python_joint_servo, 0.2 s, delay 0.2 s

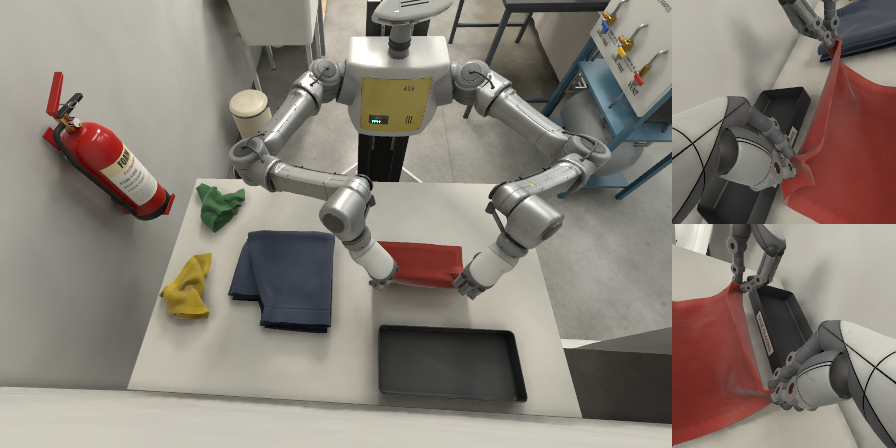R joints 81 45 -56 97 80 -70 20, 713 -48 156, -1 0 -100, 66 75 0, 0, tips 18 48 135, 27 59 137, 6 45 131, -11 51 131. L joints 72 57 -50 101 82 -69 14, 712 174 137, 0 0 -100, -72 69 0, 0, tips 18 -50 134, 25 -68 134, 7 -63 137, -11 -60 132. Torso joints 549. Base. Camera 991 -107 919, -48 -7 -87, -6 100 -4
right.servo_j([1.416, 0.792, -0.976, 1.685, 1.401, -1.215, 0.343])
right.gripper.move(0.000)
right.move_thumb(0.018, 0.048, 0.135)
right.move_index(0.027, 0.059, 0.137)
right.move_middle(0.006, 0.045, 0.131)
right.move_ring(-0.011, 0.051, 0.131)
left.servo_j([1.256, 1.002, -0.872, 1.765, 1.434, -1.208, 0.246])
left.gripper.move(0.000)
left.move_thumb(0.018, -0.050, 0.134)
left.move_index(0.025, -0.068, 0.134)
left.move_middle(0.007, -0.063, 0.137)
left.move_ring(-0.011, -0.060, 0.132)
torso.move(0.549)
base.move(0.000, 0.000, 0.000)

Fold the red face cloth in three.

right.servo_j([1.367, 0.737, -0.993, 1.570, 1.355, -1.132, 0.253])
right.move_thumb(0.025, 0.093, 0.108)
right.move_index(0.018, 0.028, 0.122)
right.move_middle(0.005, 0.039, 0.127)
left.servo_j([1.220, 0.933, -0.893, 1.642, 1.393, -1.135, 0.160])
left.move_thumb(0.024, -0.090, 0.109)
left.move_index(0.022, -0.047, 0.126)
left.move_middle(0.006, -0.046, 0.129)
